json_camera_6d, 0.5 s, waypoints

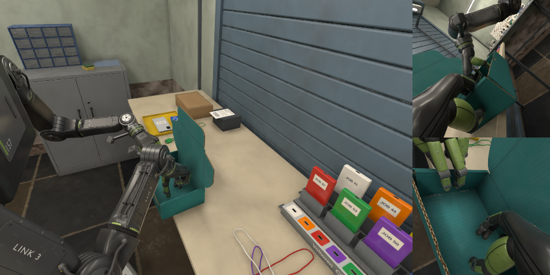R -116 181 764, -8 89 45, 47 -37 80, 41, tips 15 19 124, 24 75 125, 6 75 125, -10 40 66, -22 39 59. L -198 103 857, 49 85 18, -44 6 89, 3, tips 10 -43 120, 24 -60 123, 2 -62 126, -10 -43 56, -22 -42 50. Base. Camera 592, 2 -84 -55
{"right": {"position": [-0.116, 0.181, 0.764], "rotation": [-0.881, -0.271, 0.387, 0.467, -0.369, 0.804], "gripper": 0.041, "thumb": [0.015, 0.019, 0.124], "index": [0.024, 0.075, 0.125], "middle": [0.006, 0.075, 0.125], "ring": [-0.010, 0.040, 0.066], "little": [-0.022, 0.039, 0.059]}, "left": {"position": [-0.198, 0.103, 0.857], "rotation": [-0.752, 0.518, -0.407, -0.442, 0.061, 0.895], "gripper": 0.003, "thumb": [0.010, -0.043, 0.120], "index": [0.024, -0.060, 0.123], "middle": [0.002, -0.062, 0.126], "ring": [-0.010, -0.043, 0.056], "little": [-0.022, -0.042, 0.050]}, "base": [0.000, 0.000, 0.000]}

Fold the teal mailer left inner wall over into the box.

{"right": {"position": [-0.119, 0.199, 0.768], "rotation": [-0.883, -0.260, 0.390, 0.460, -0.322, 0.828], "gripper": 0.045, "thumb": [0.015, 0.019, 0.124], "index": [0.025, 0.080, 0.126], "middle": [0.006, 0.077, 0.126], "ring": [-0.010, 0.040, 0.066], "little": [-0.021, 0.039, 0.059]}, "left": {"position": [-0.199, 0.103, 0.861], "rotation": [-0.752, 0.519, -0.406, -0.424, 0.090, 0.901], "gripper": 0.000, "thumb": [0.021, -0.069, 0.107], "index": [0.021, -0.044, 0.117], "middle": [0.005, -0.039, 0.113], "ring": [-0.010, -0.044, 0.056], "little": [-0.022, -0.042, 0.051]}, "base": [0.000, 0.000, 0.000]}
